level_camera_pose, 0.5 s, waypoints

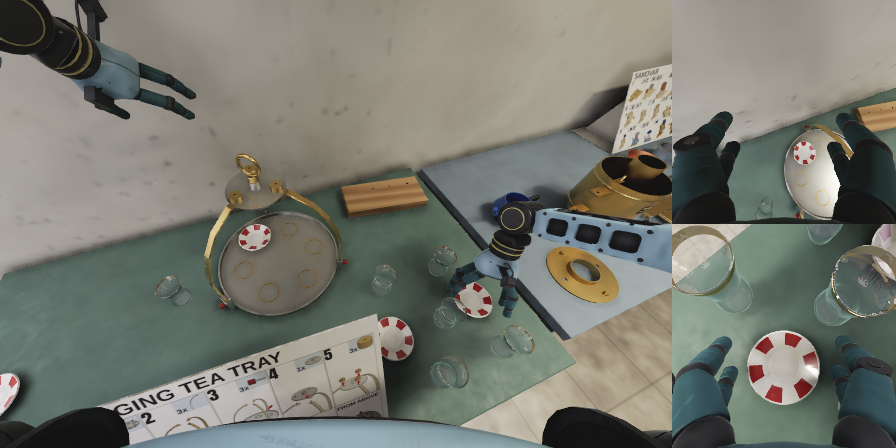R 343 588 229, -14 90 -40, -94 0 34, 108, tips 19 -62 131, 19 62 131, -19 62 131, -19 -62 131. L -331 225 452, -1 76 64, 100 0 0, 108, tips 18 62 131, 19 -62 131, -19 -59 131, -19 59 132. Base. Head 0 52. Camera 634, 0 79 61, 100 0 0
R586647307486590460406500534108t500500500i500500500m500500500r500500500 L417556363499576564600500500108t500500500i500500500m500500500r500500500 B500500500 E500500

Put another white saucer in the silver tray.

R586653306486591460406500533108m500501500
